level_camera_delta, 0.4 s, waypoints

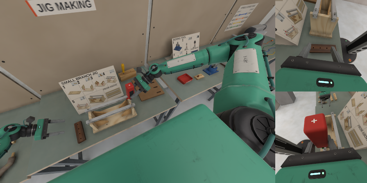R -43 479 354, -72 57 -39, -47 1 88, 42. L -497 636 200, 74 58 33, 40 1 -92, 70. Base. Camera 765, 0 79 61, 100 0 0

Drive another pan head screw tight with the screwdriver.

R449477479497519519490 L500501499500501500500 B500500500
